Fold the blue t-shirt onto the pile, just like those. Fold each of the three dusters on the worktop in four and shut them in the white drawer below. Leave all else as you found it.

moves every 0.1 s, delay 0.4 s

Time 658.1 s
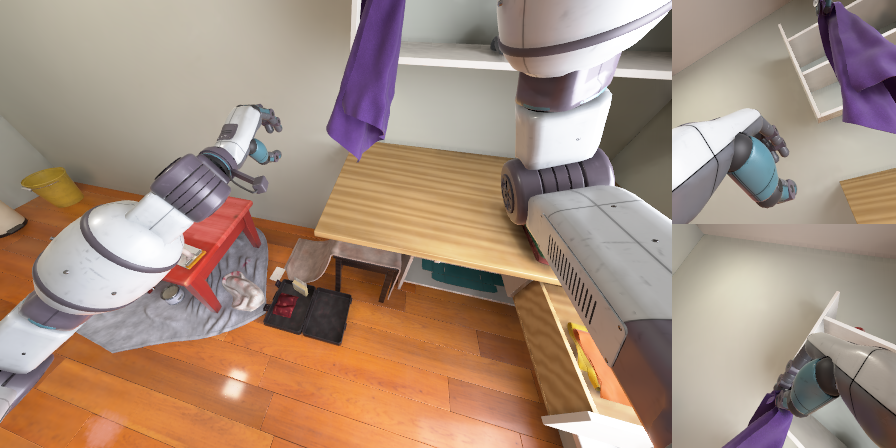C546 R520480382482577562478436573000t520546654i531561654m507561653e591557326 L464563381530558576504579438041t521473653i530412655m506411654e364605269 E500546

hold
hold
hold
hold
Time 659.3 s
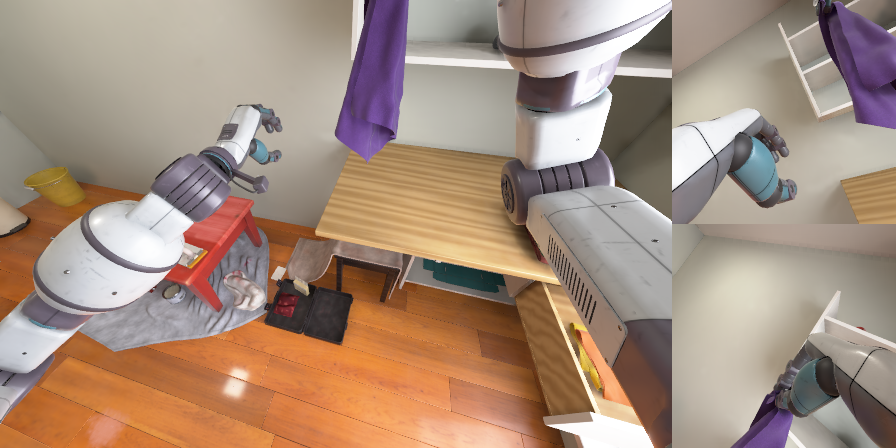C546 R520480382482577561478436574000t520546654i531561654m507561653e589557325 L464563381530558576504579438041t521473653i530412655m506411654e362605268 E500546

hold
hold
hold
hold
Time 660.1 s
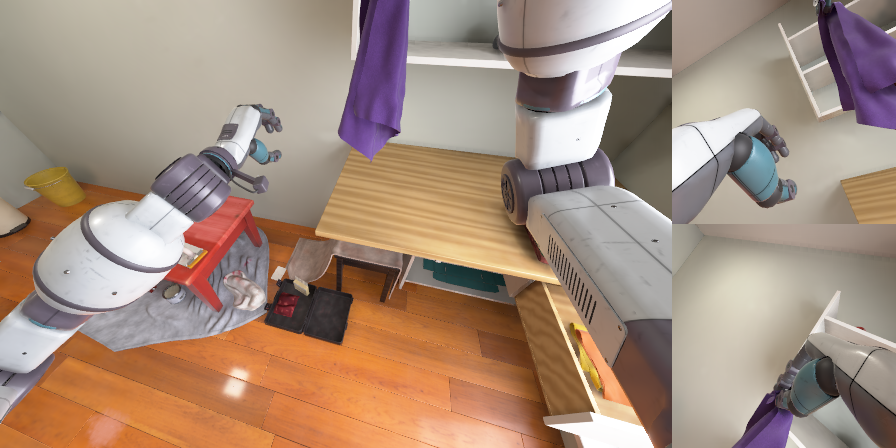C546 R520480382482577561478436574000t520546654i531561654m507561653e589557325 L464563381530558576504579438041t521473653i530412655m506411654e362605268 E500546

hold
hold
hold
hold
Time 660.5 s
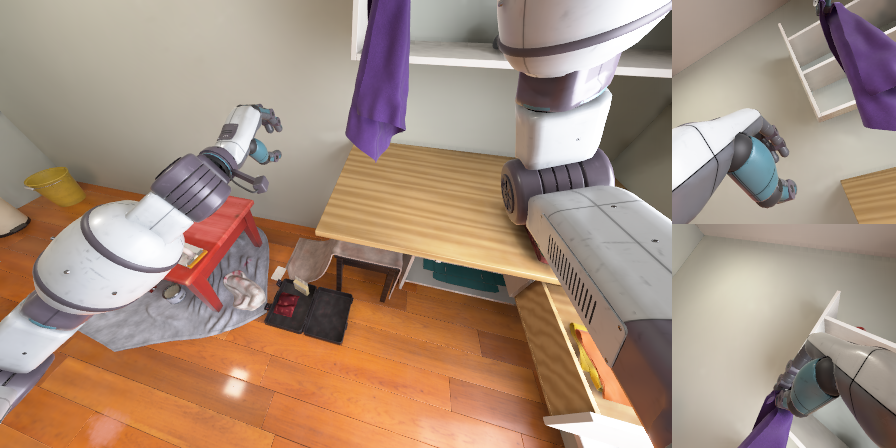C546 R520480382482577561478436574000t520546654i531561654m507561653e589557325 L464563381530558576504579438041t521473653i530412655m506411654e362605268 E500546

hold
hold
hold
hold
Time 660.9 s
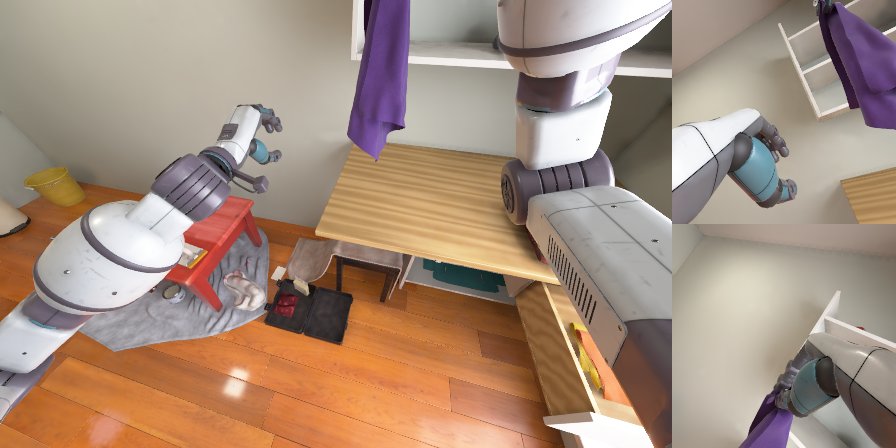C546 R520480382482577561478436574000t520546654i531561654m507561653e589557325 L464563381530558576504579438041t521473653i530412655m506411654e362605268 E500546

hold
hold
hold
hold
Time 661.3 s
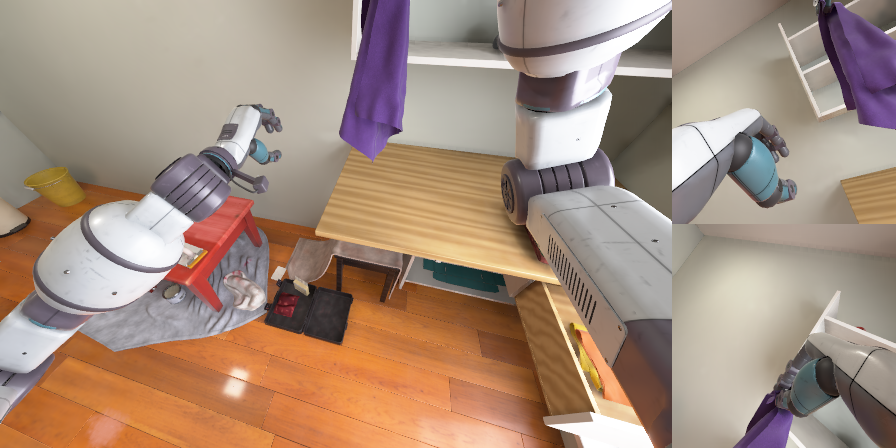C546 R520480382482577561478436574000t520546654i531561654m507561653e589557325 L464563381530558576504579438041t521473653i530412655m506411654e362605268 E500546

hold
hold
L502500498503501500500t500502500i500498500m500498500
L504499495505503500500t500506500i500494500m500494500
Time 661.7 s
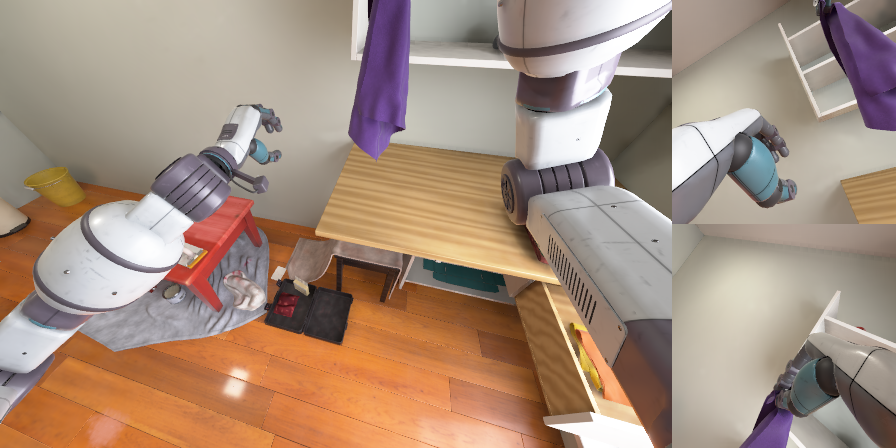C546 R520480382482577561478436574000t520546654i531561654m507561653e589557325 L464563381530558576504579438041t521473653i530412655m506411654e362605268 E500546

L505499493507504499500t500509500i500491500m500491500
L505498493507504499500t500510500i500490500m500490500
L506500493508504499500t500510500i500491500m500491500
L507500492509505500500
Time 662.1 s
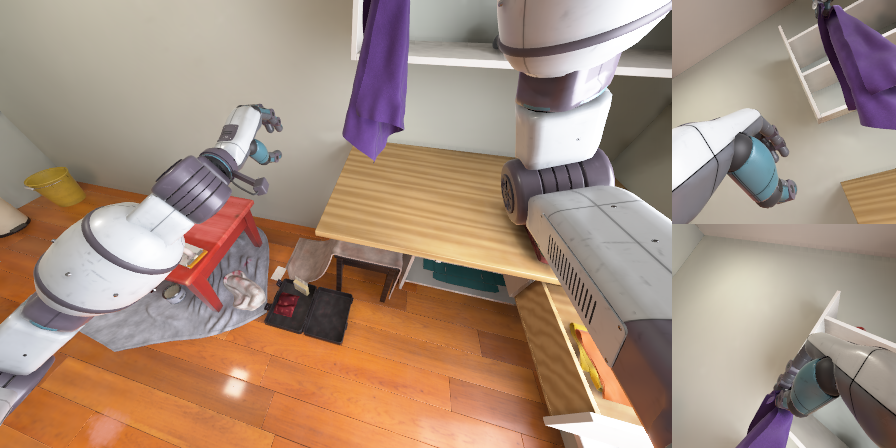C546 R520480382482577561478436574000t520546654i531561654m507561653e589557325 L465563381530556577503580440043t521473653i530411655m506410654e362605267 E500546

L508500492509505499500
L508499492510505499500t500501500
L509500492510505499500
L509499492510506499500
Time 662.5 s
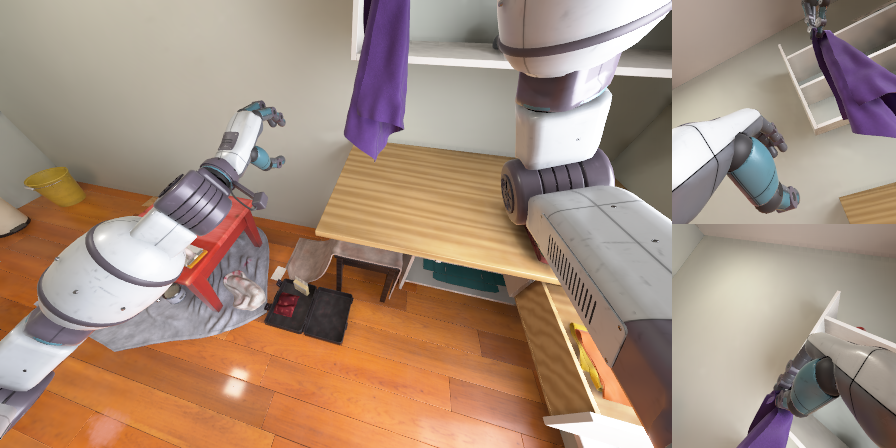C546 R520480382482577561478436574000t520546654i531561654m507561653e589557325 L468562378536548580501586449067t521485653i530398655m506398654e362609262 E500546

L510498492511506499500
L510499492512506499500
L511500492512506499500
L511499492512507499500
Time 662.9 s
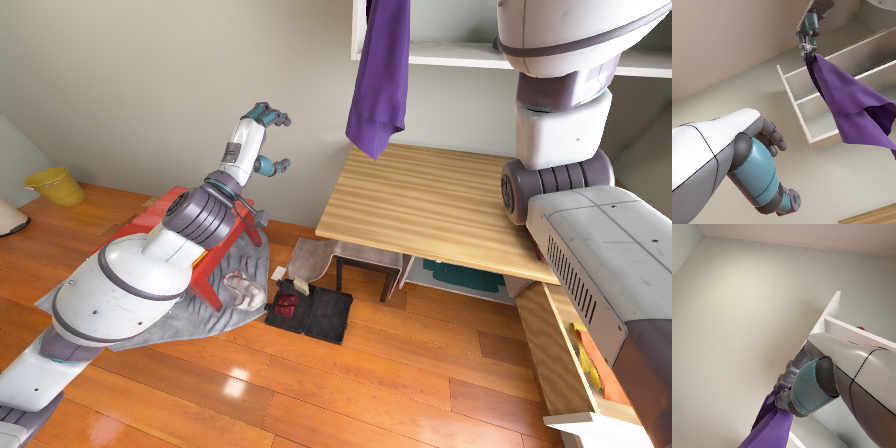C546 R520480382482577561478436574000t520546654i531561654m507561653e589557325 L471561374542536583498592461070t521488653i530397655m506397654e366616256 E500546

L512499493512507499500
L513499493512507498500
L513499494512505498500
L514499494512504498500
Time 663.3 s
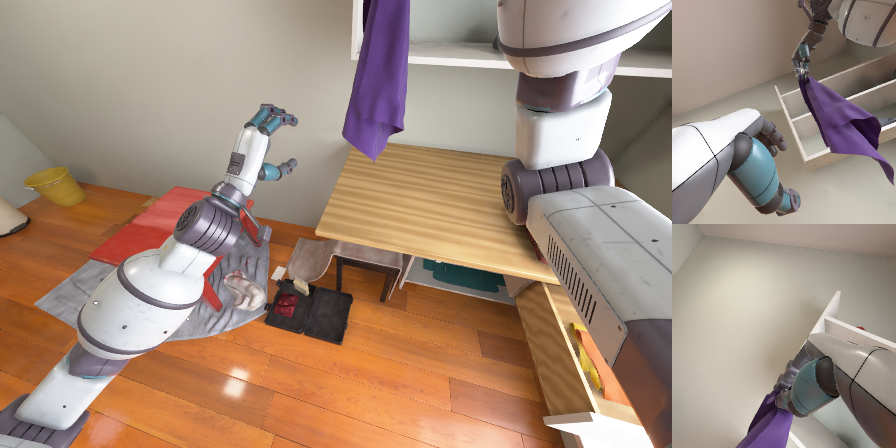C546 R520480382482577561478436574000t520546654i531561654m507561653e589557325 L476560370550522584496597477070t521487653i530397655m506397654e374626250 E500546

L515499495513503497500
L515499494513502497500
L515499494513501497500e570525491
L515498494513502497500
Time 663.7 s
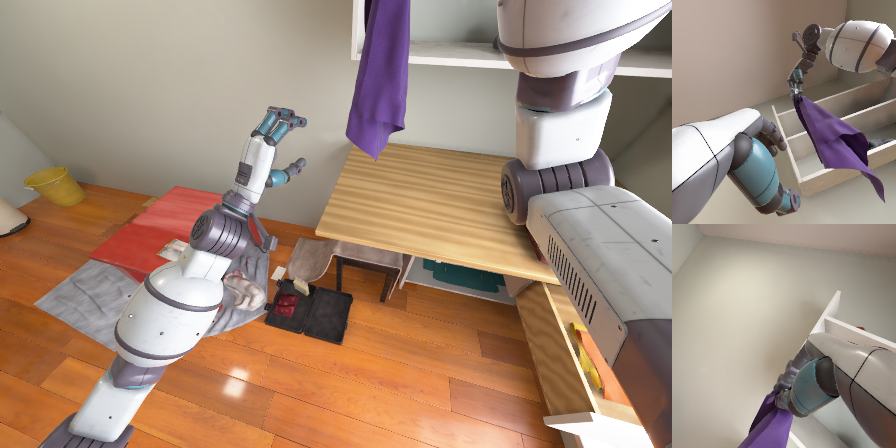C546 R520480382482577561478436574000t520546654i531561654m507561653e589557325 L482558367558506581497600495070t521487653i530397655m506397654e389639245 E500546

L515499495513502497500
L515499496513502497500
L515498496513502497500e540504504
L515498496512502498500e525501508
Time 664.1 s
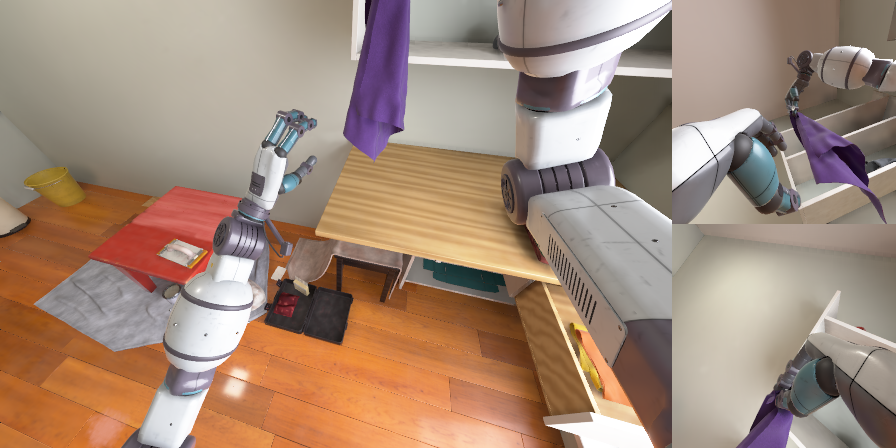C546 R520480382482577561478436574000t520546654i531561654m507561653e589557325 L488557364560488579501599513070t521487653i530397655m506397654e415651241 E500546

L514497496512502498500e515499510
L514497496512502498500e510497511
L515497497511502498500e506496513
L515498497510502498500e502496514
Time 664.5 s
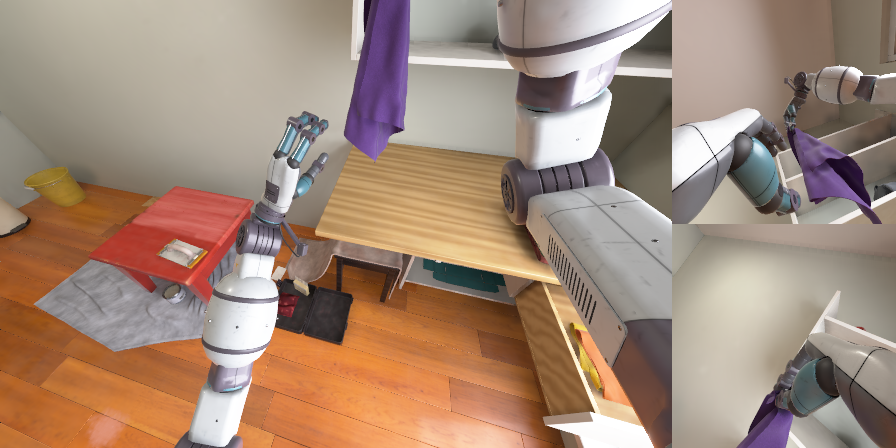C546 R520480382482577561478436574000t520546654i531561654m507561653e589557325 L494555362561471574506595532070t521487653i530397655m506397654e437655240 E500546

L513498498510502498500e499496515
L512497498510502498500e497495516
L512498498509501499500e498496515
L512498497508501499500e500496513
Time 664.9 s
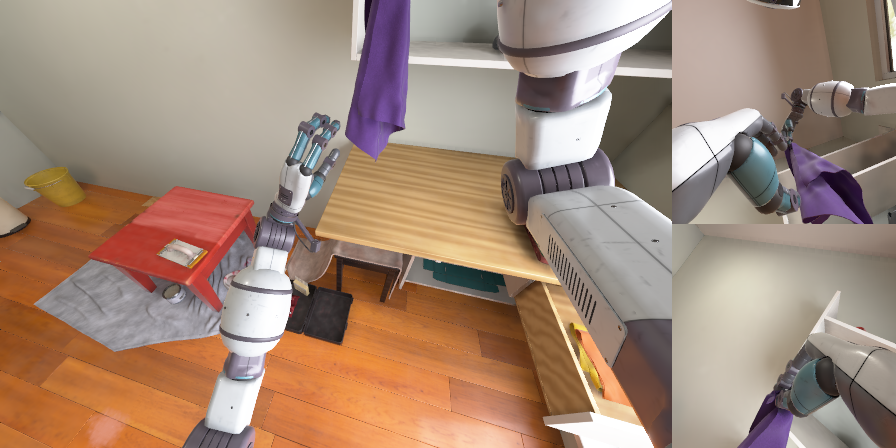C546 R520480382482577561478436574000t520546654i531561654m507561653e589557325 L500554360561457566510588547070t521487653i530397655m506397654e443654244 E500546

L510498498508501499500e500496513
L509498499507501499500e499495513
L506499499504501499500
hold
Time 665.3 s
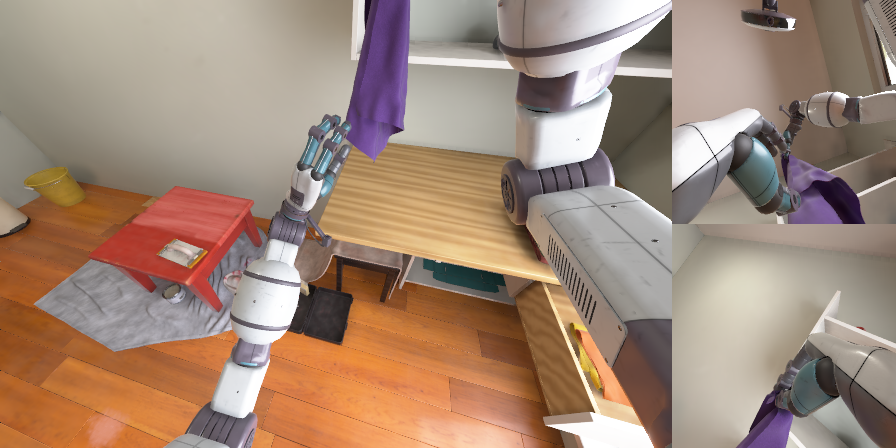C546 R520480382482577561478436574000t520546654i531561654m507561653e589557325 L505552358561447559513580558070t521487653i530397655m506397654e443652250 E500546

hold
hold
hold
hold
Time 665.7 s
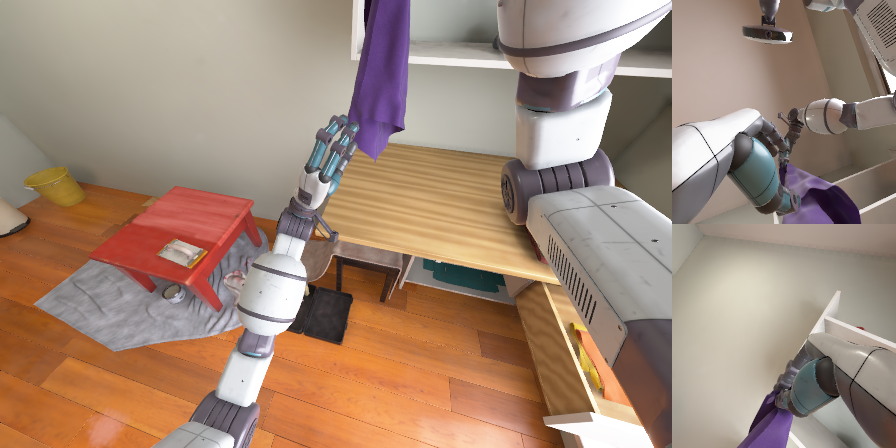C546 R520480382482577561478436574000t520546654i531561654m507561653e589557325 L508552357561441553516575564070t521487653i530397655m506397654e443651254 E500546

L502500503e495498505
L504499505e493497509
L505498507e493496511
L506497507e494495511
L506497508e494494512
L507498508500501501500e495494512
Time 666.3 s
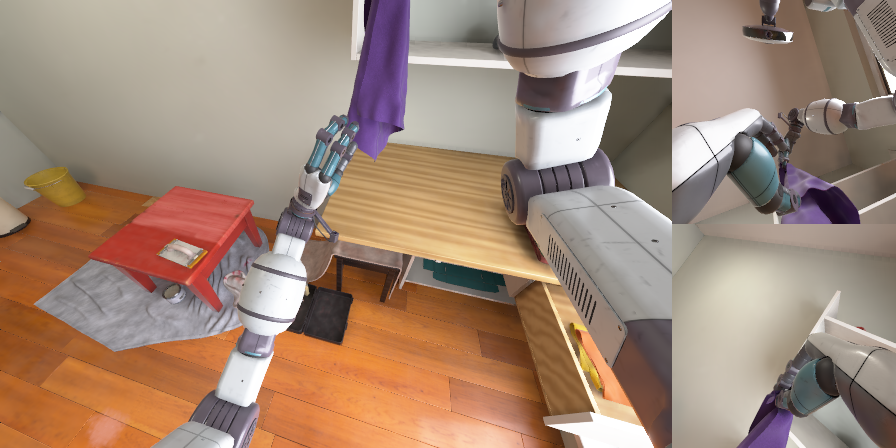C546 R520480382482577561478436574000t520546654i531561654m507561653e589557325 L508552358561441554516575564070t521487653i530397655m506397654e443651255 E500546

L507497509e495494514
L507496510e495494514
L507497511e496494514
L508496510e496493514
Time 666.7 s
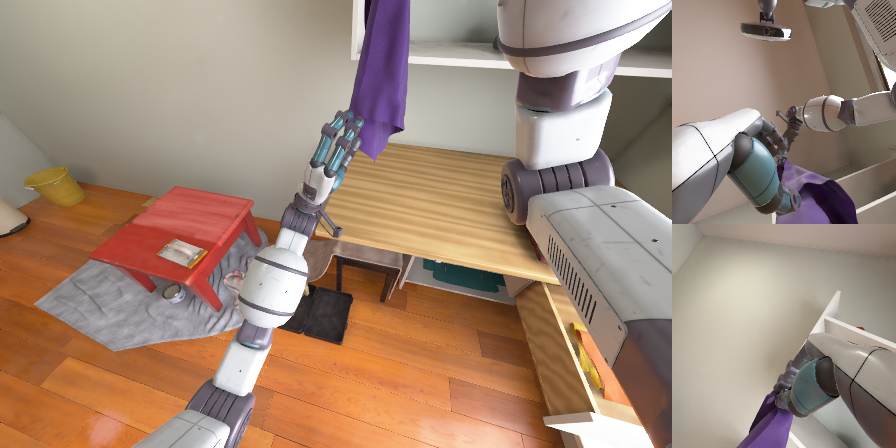C546 R520480382482577561478436574000t520546654i531561654m507561653e589557325 L510551361561441553516575564070t521487653i530397655m506397654e440649259 E500546

L507497510e496493513
L507497510e496493513
L506497510e496493513
L506497510e496493513
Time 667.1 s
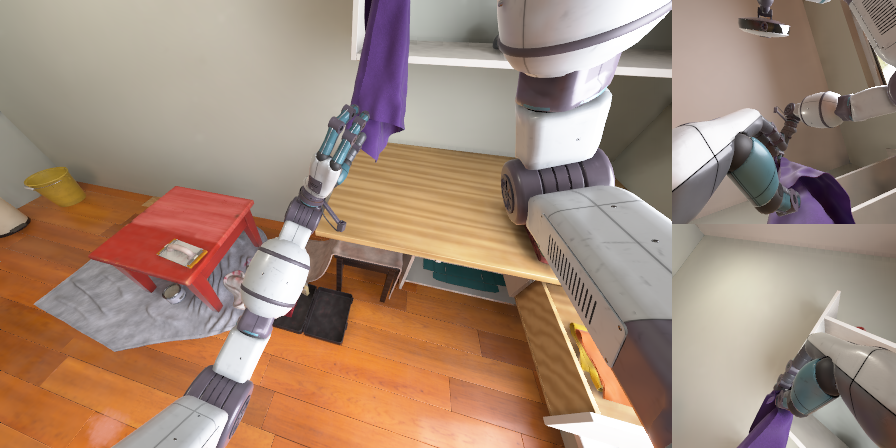C546 R520480382482577561478436574000t520546654i531561654m507561653e589557325 L513549365562442553516575564070t521487653i530397655m506397654e438646265 E500546

L506497509e496493512
L505498508e496493511
L504497507
L503498506
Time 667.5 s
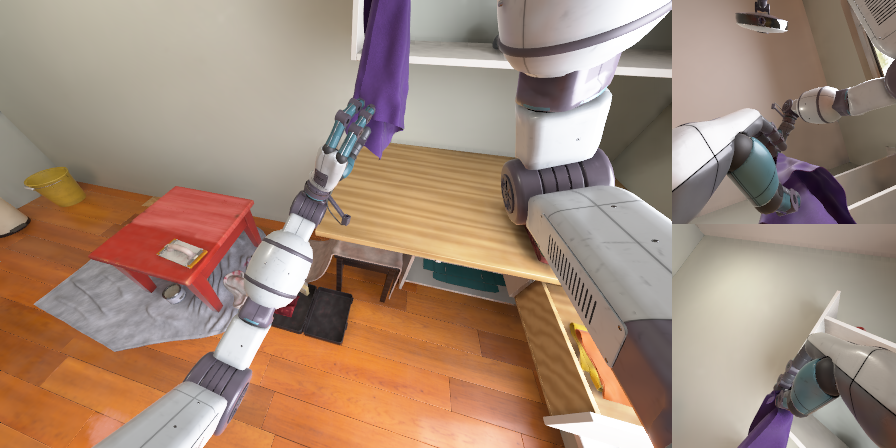C546 R520480382482577561478436574000t520546654i531561654m507561653e589557325 L516548369562442553516575564070t521487653i530397655m506397654e437643270 E500546

L502499504
hold
hold
hold
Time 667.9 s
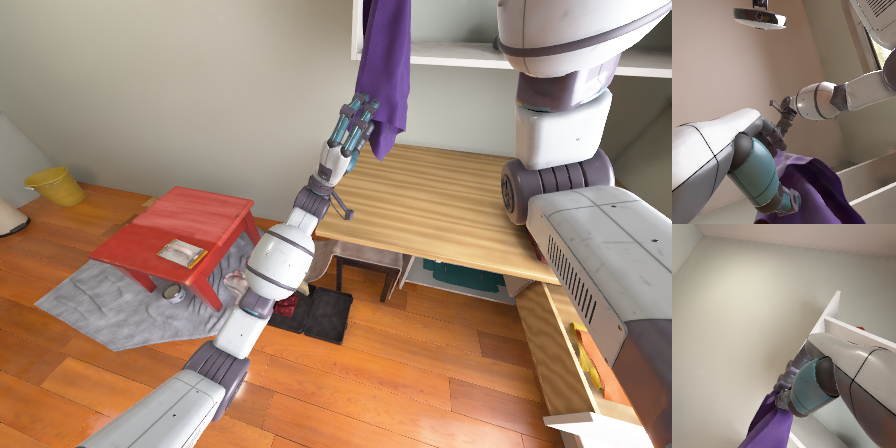C546 R520480382482577561478436574000t520546654i531561654m507561653e589557325 L518547373562442553516575564070t521487653i530397655m506397654e436641275 E500546

hold
hold
hold
hold
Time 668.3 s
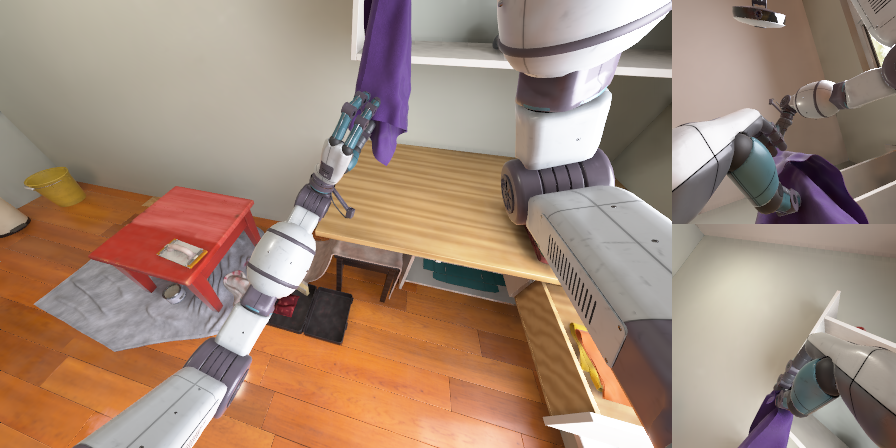C546 R520480382482577561478436574000t520546654i531561654m507561653e589557325 L519547374562442553516575564070t521487653i530397655m506397654e436640276 E500546

hold
hold
hold
hold
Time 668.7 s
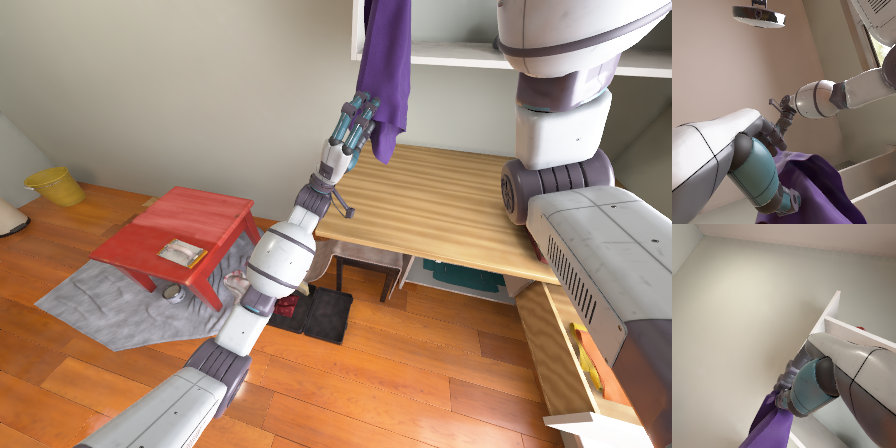C546 R520480382482577561478436574000t520546654i531561654m507561653e589557325 L519547374562442553516575564070t521487653i530397655m506397654e436640276 E500546

hold
hold
hold
hold
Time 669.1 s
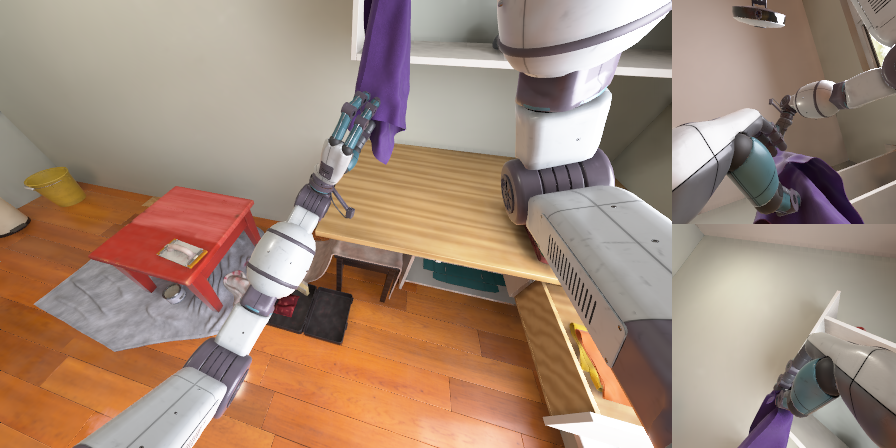C546 R520480382482577561478436574000t520546654i531561654m507561653e589557325 L519547374562442553516575564070t521487653i530397655m506397654e436640276 E500546

hold
hold
hold
hold
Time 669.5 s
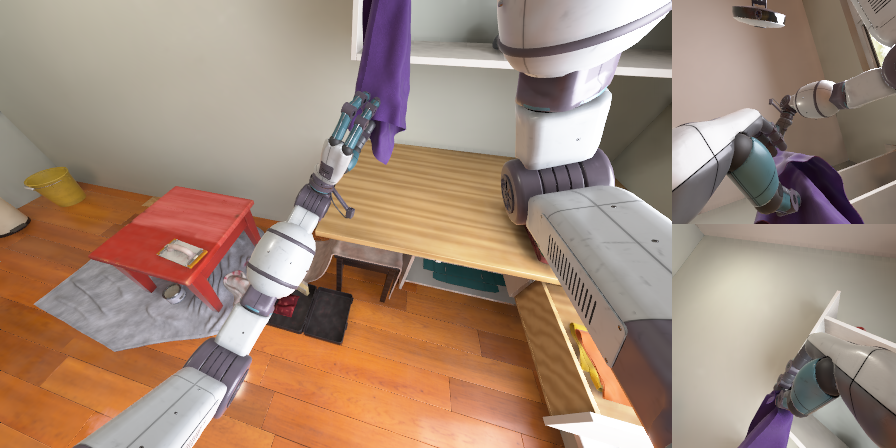C546 R520480382482577561478436574000t520546654i531561654m507561653e589557325 L519547374562442553516575564070t521487653i530397655m506397654e436640276 E500546

hold
hold
hold
hold
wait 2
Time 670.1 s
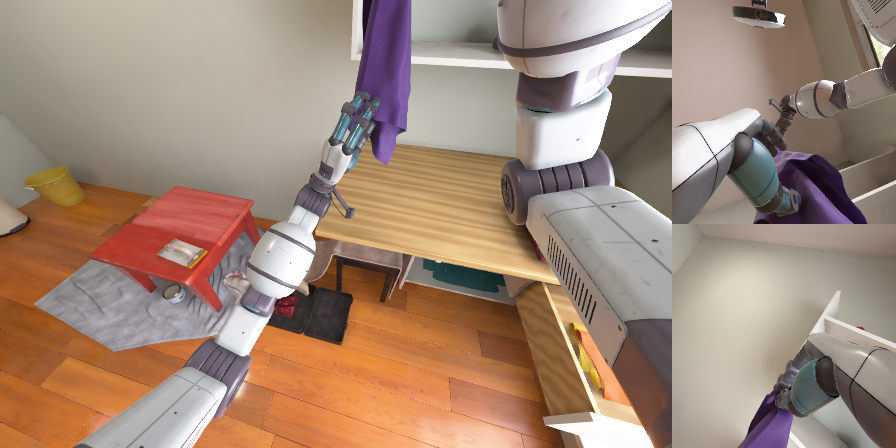C546 R520480382482577561478436574000t520546654i531561654m507561653e589557325 L519547374562442553516575564070t521487653i530397655m506397654e436640276 E500546

hold
hold
hold
hold
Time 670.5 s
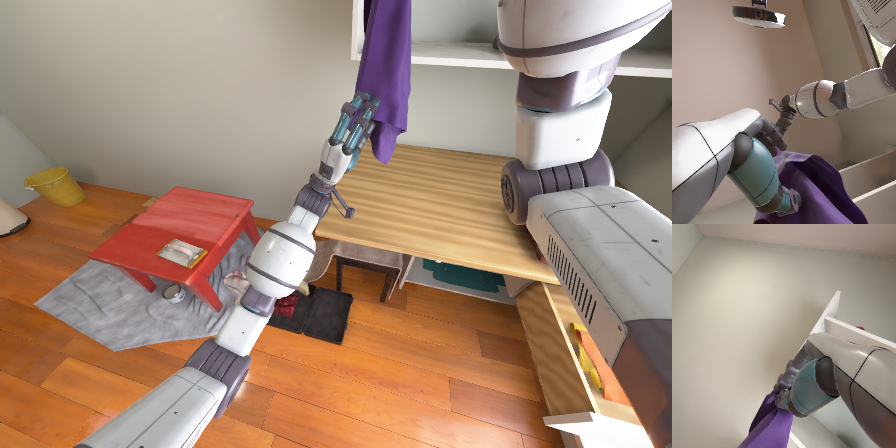C546 R520480382482577561478436574000t520546654i531561654m507561653e589557325 L519547374562442553516575564070t521487653i530397655m506397654e436640276 E500546

L500499500
L500496500
L500493500
L500491500
L500490500
L499489499501499500500
L499489499
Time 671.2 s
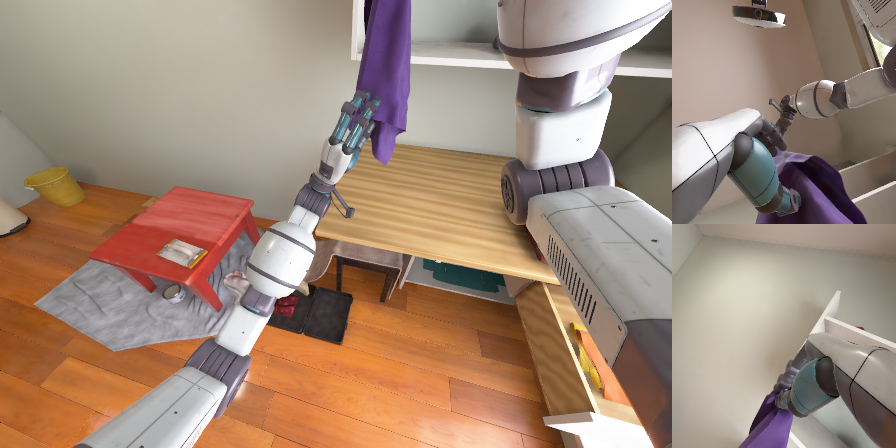C546 R520480382482577561478436574000t520546654i531561654m507561653e589557325 L519546374562442553516575564070t521487653i530397655m506397654e436640276 E500546

L500490499
L500492500
L500496500
hold
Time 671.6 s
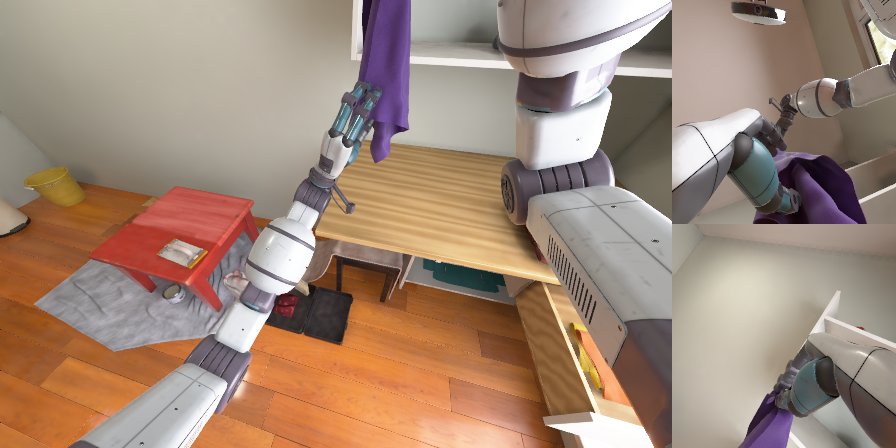C546 R520480382482577561478436574000t520546654i531561654m507561653e589557325 L519542374562442553515575564070t521487653i530397655m506397654e436639277 E500546

L500500500
hold
hold
Lt500497500i500503500m500503500
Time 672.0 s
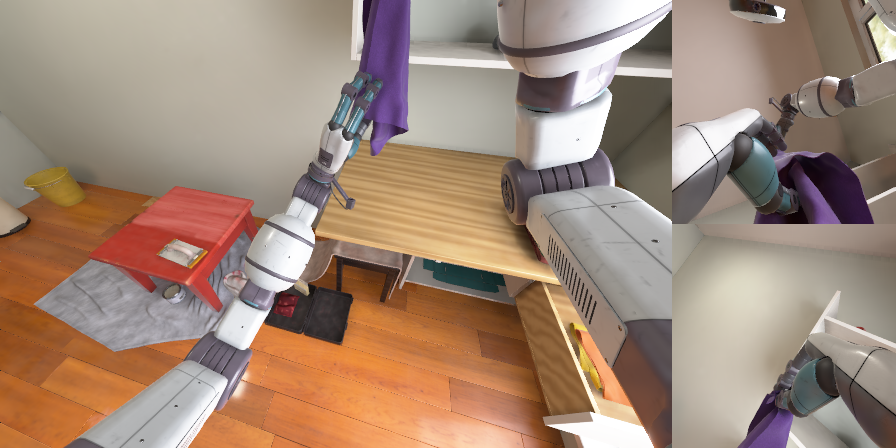C546 R520480382482577561478436574000t520546654i531561654m507561653e589557325 L519539374561441553515575565070t521487653i530397655m506397654e436639279 E500546

L500501500t500494500i500505500m500505500
Li500505500m500505500
L500501501t500496500i500505500m500505500
L500501501t500496500i500505500m500505500
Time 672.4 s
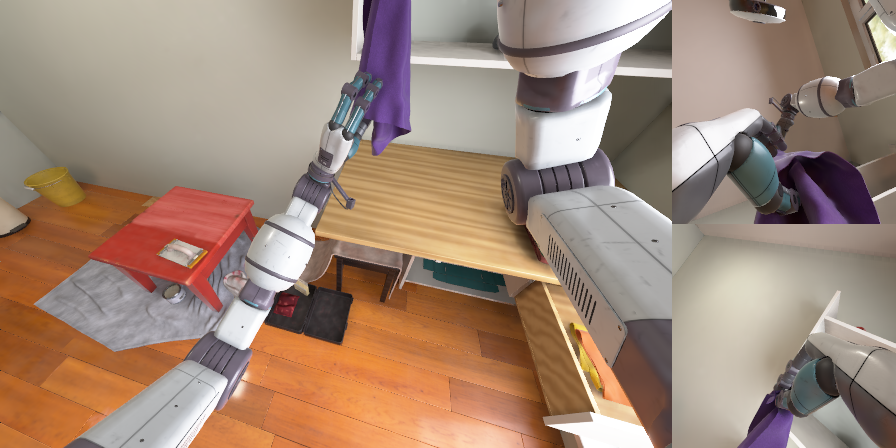C546 R520480382482577561478436574000t520546654i531561654m507561653e589557325 L519539373561441553515575565070t521487653i530397655m506397654e436639279 E500546

Li500505500m500505500
L500502500t500496500i500505500m500505500
Lt500496500i500505500m500505500
Lt500496500i500505500m500505500
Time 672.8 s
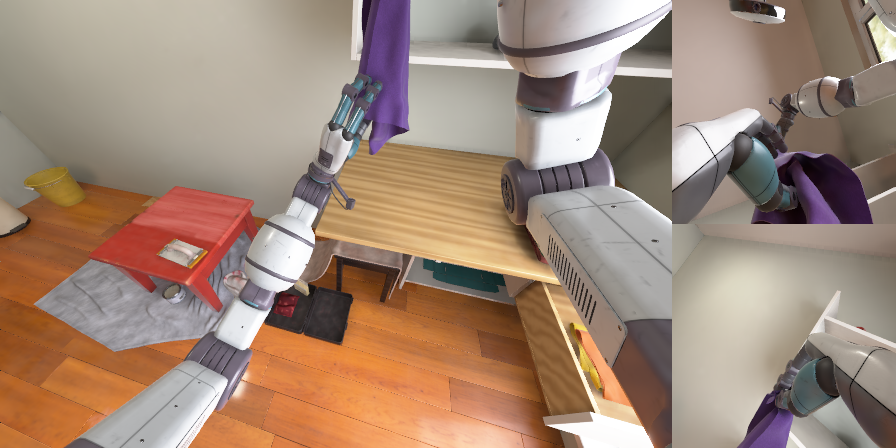C546 R520480382482577561478436574000t520546654i531561654m507561653e589557325 L519539374561441553515575565059t521482653i530403655m506402654e436639279 E500546

L500501501t500496500i500505500m500505500
L500502501499501499500t500496500i500505500m500505500
Lt500496500i500505500m500505500
L500501500500500500500t500495500i500505500m500505500
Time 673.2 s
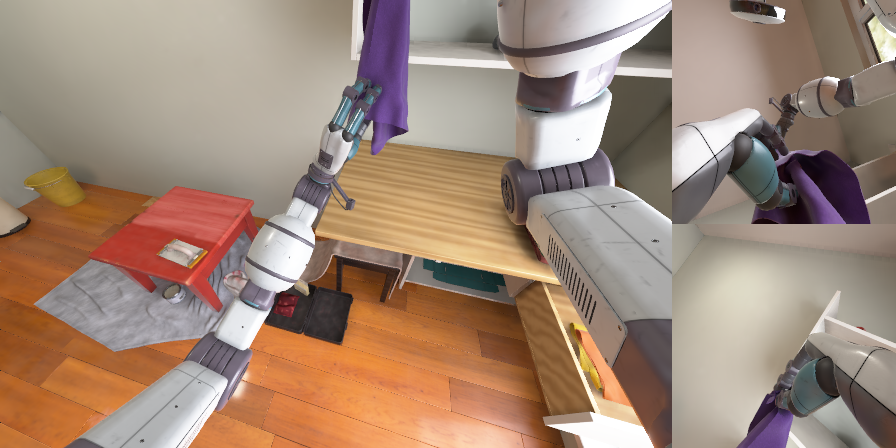C546 R520480382482577561478436574000t520546654i531561654m507561653e589557325 L519540374561441553515575565048t521478653i530409655m506409654e436639278 E500546

Lt500495500i500505500m500505500
L500501500t500495500i500506500m500505500
L500501501t500495500i500506500m500505500
L500502501t500495500i500506500m500505500
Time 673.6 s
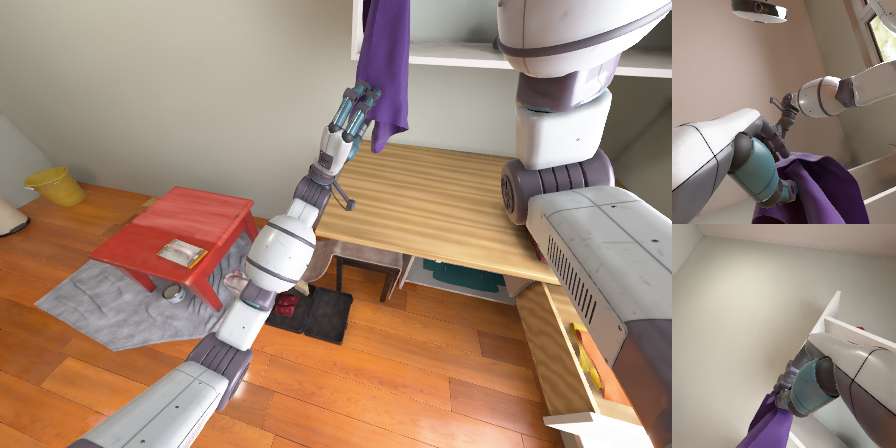C546 R520480382482577561478436574000t520546654i531561654m507561653e589557325 L519540374561441553516575564037t521473653i530416655m506415654e437639278 E500546

Lt500495500i500506500m500505500
L500501500t500495500i500506500m500505500
L500501500t500495500i500506500m500505500
Lt500494500i500506500m500506500
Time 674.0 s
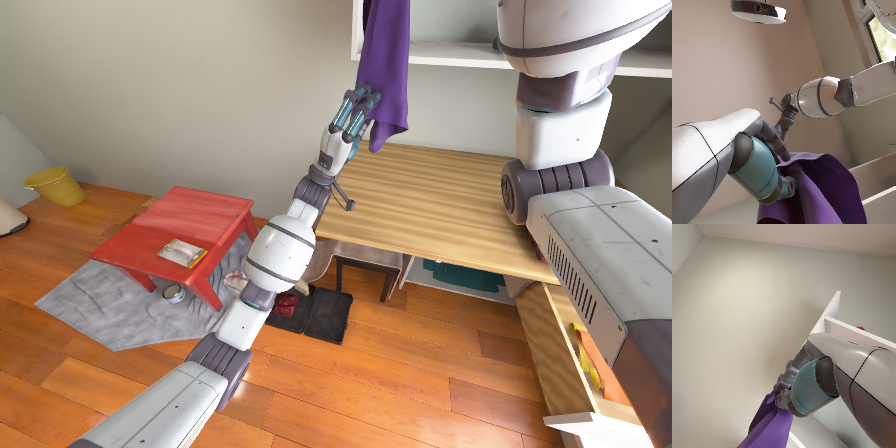C546 R520480382482577561478436574000t520546654i531561654m507561653e589557325 L519541374561441553516575564025t522467653i530423655m506422655e437639278 E500546

L500501501t500494500i500507500m500506500
L500502501t499494499i500507499m500506499
Lt499494500i500506499m500506500
Lt500494500m500506500
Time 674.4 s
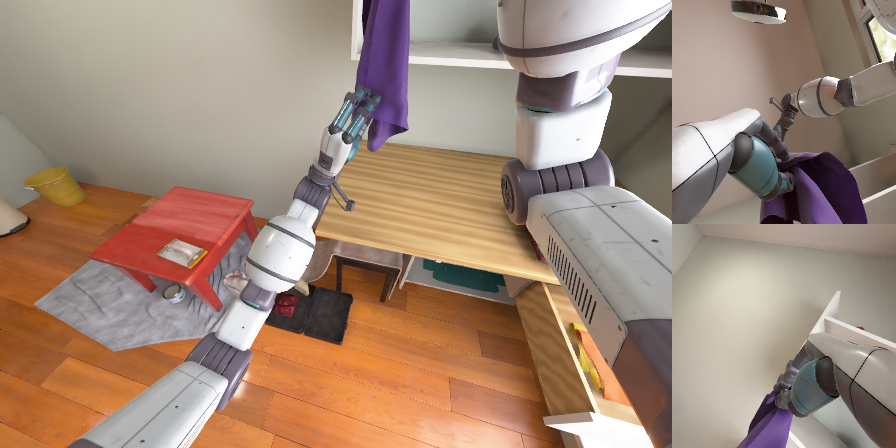C546 R520480382482577561478436574000t520546654i531561654m507561653e589557325 L519541374561441553516575564012t522461654i530430655m506428655e437639278 E500546

Lt500493498i500506498m500503498
Lt502480493i499513495m501508495
Lt503469488i498519492m501512494
Lt504465486i498521490m501513494
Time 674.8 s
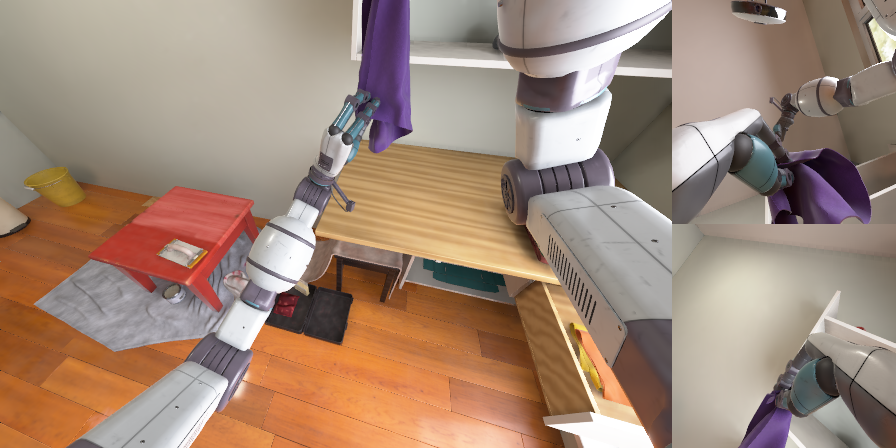C546 R520480382482577561478436574000t520546654i531561654m507561653e589557325 L519542375561441553516575564002t521457654i530436655m506434655e437639278 E500546

Li497520491
Lt504468487i495519491
hold
Lm502508496
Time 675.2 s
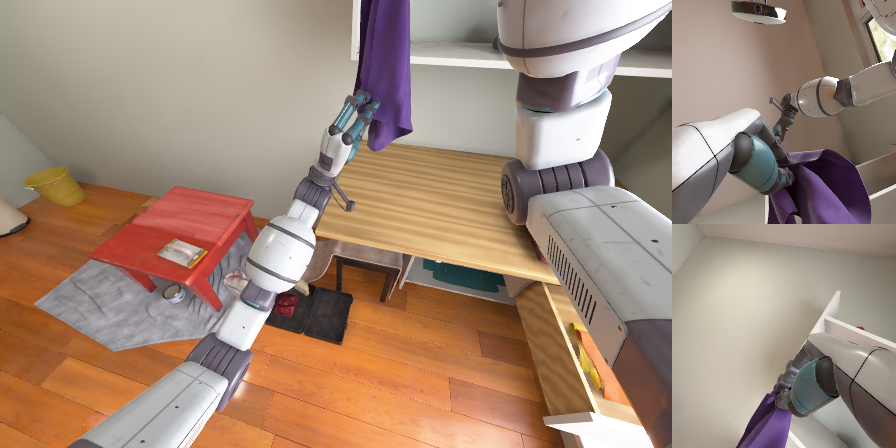C546 R520480382482577561478436574000t520546654i531561654m507561653e589557325 L519542375561441553516575564000t522456654i532439654m506437654e437639278 E500546

hold
hold
hold
hold
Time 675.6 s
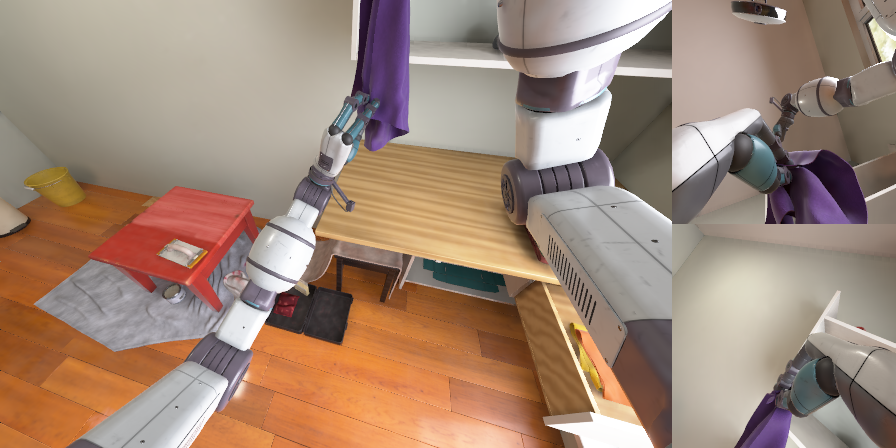C546 R520480382482577561478436574000t520546654i531561654m507561653e589557325 L519542375561441553516575564000t519454653i530438655m505440653e437639278 E500546

hold
hold
hold
hold
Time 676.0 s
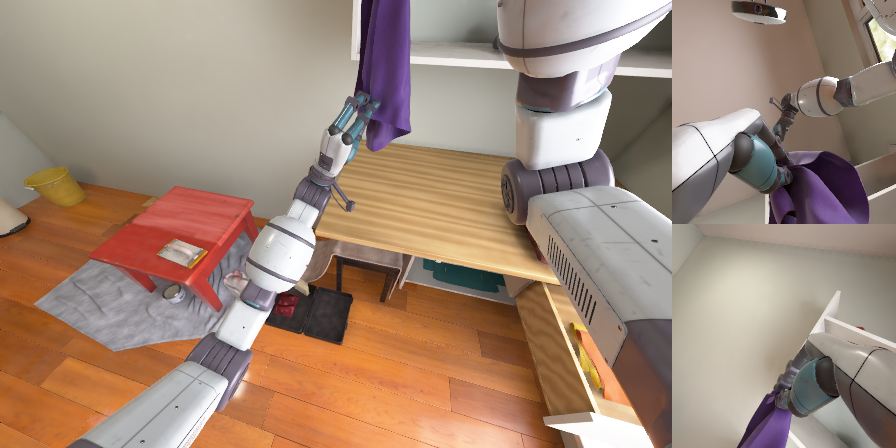C546 R520480382482577561478436574000t520546654i531561654m507561653e589557325 L519542375561441553516575564000t519454654i530438655m506439654e437639278 E500546

hold
hold
hold
hold
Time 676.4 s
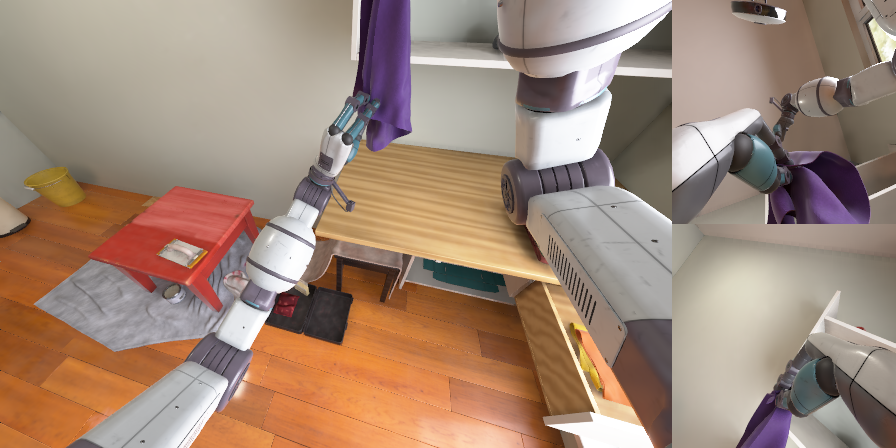C546 R520480382482577561478436574000t520546654i531561654m507561653e589557325 L519542375561441553516575564000t519454654i530438655m506439654e437639278 E500546

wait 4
R501504508 L498501496497500500500
R501508515499500500500 L495502491495500501500
R501512518498500500500 L493503490494499502500
R500511517498499500500 L493502492494499502500
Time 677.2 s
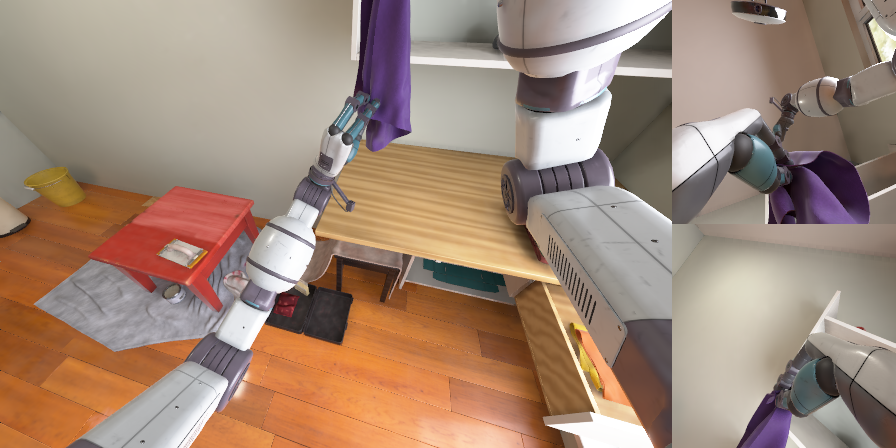C546 R520480382482577561478436574000t520546654i531561654m507561653e589557325 L519542375561441553516575564000t519454654i530438655m506439654e437639278 E500546

R501512517 L494503494494499503500
R501513516499500500500 L495503495493499503500
R500514516499500501500 L494502495493499503500
R500515516498499501500 L494502495493499502500
